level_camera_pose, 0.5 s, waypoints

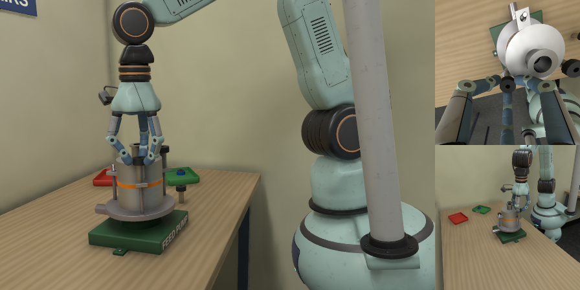R -156 161 655, 1 100 0, 88 -1 48, 27, tips 0 -21 146, 18 12 146, -18 11 146. Base. Camera 356, 0 20 98, 100 0 0
R461540414501600500588499548027t500500500i500500500m500500500 B500500500

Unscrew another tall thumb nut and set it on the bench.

R461540414501600500581499558008t500520490i475486485m525486484
